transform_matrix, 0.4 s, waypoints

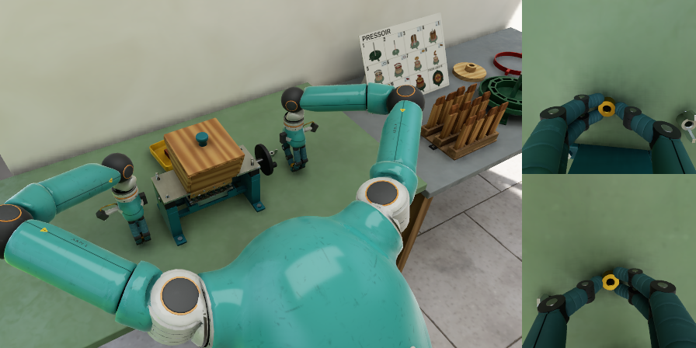R 512 -287 19, -7 -1 -100, -100 0 7, 12, tips 0 -15 146, 12 13 147, -12 14 146. L 484 224 18, -7 0 -100, 100 -2 -7, 12, tips 0 15 145, 12 -14 146, -12 -14 146. Base. Camera -283 274 921, 62 -35 -70, -49 -87 -1
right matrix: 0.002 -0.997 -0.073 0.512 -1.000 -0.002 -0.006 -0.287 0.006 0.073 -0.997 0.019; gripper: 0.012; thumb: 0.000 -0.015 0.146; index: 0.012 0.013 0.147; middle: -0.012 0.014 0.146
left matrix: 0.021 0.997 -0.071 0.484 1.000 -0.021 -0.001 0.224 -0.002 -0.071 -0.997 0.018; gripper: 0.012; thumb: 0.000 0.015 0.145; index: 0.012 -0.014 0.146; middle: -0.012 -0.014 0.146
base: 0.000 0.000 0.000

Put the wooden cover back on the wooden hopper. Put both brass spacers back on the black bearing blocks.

right matrix: 0.002 -0.997 -0.073 0.512 -1.000 -0.002 -0.006 -0.287 0.006 0.073 -0.997 0.032; gripper: 0.000; thumb: 0.000 -0.007 0.142; index: 0.012 0.006 0.144; middle: -0.012 0.009 0.145
left matrix: 0.021 0.997 -0.071 0.485 1.000 -0.021 -0.001 0.224 -0.003 -0.071 -0.997 0.031; gripper: 0.000; thumb: 0.000 0.008 0.142; index: 0.012 -0.008 0.144; middle: -0.012 -0.008 0.145
